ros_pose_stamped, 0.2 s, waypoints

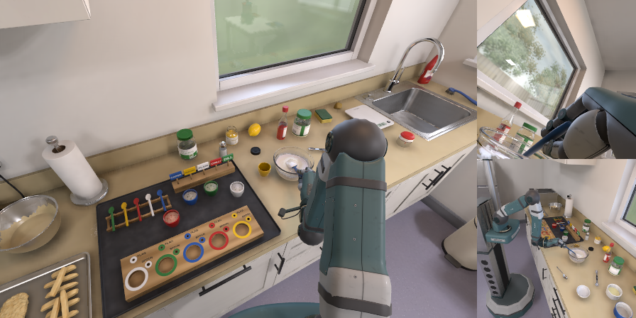R 581 -80 118, 88 -3 -48, 46 -28 84, 0, tips 13 37 124, 26 51 126, 6 45 124. Base. Head -2 44. Camera 22 171 752, 71 -2 -70, -3 -100 0
pose: {position: {x: 0.5814, y: -0.0804, z: 0.1185}, orientation: {x: 0.693, y: 0.510, z: 0.400, w: 0.315}}
gripper: {position: 0.0000}
thumb: {thumb_x: 0.0134, thumb_y: 0.0367, thumb_z: 0.1236}
index: {index_x: 0.0260, index_y: 0.0515, index_z: 0.1261}
middle: {middle_x: 0.0057, middle_y: 0.0448, middle_z: 0.1240}
base: {forward: 0.0000, left: 0.0000, turn_left: 0.000}
head: {pan: -0.028, tilt: 0.776}

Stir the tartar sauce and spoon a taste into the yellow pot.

pose: {position: {x: 0.5754, y: -0.0801, z: 0.1330}, orientation: {x: 0.691, y: 0.507, z: 0.405, w: 0.317}}
thumb: {thumb_x: 0.0164, thumb_y: 0.0467, thumb_z: 0.1206}
index: {index_x: 0.0220, index_y: 0.0435, index_z: 0.1231}
middle: {middle_x: 0.0057, middle_y: 0.0418, middle_z: 0.1220}
base: {forward: -0.0001, left: 0.0000, turn_left: 0.000}
